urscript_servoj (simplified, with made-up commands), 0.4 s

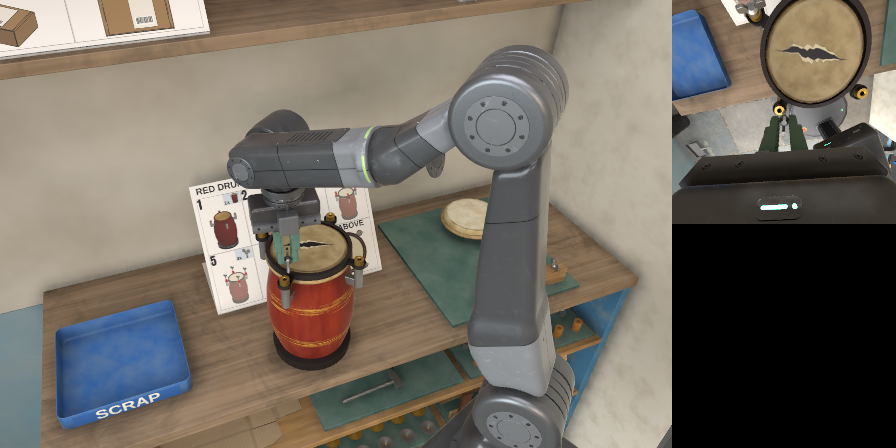R joints -20 20 88 0 72 -133, 486 89 332, 0 0 -100, -45 -89 0, 13. Torso joints 474. Base. Camera -112 510 967, 59 -52 -62, -66 -75 0
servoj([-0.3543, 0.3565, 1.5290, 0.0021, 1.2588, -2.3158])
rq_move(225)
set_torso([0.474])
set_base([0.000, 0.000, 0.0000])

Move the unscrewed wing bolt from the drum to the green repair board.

servoj([-0.1572, 0.2561, 1.6055, 0.0021, 1.2861, -2.2415])
rq_move(255)
set_base([0.000, 0.000, 0.0001])
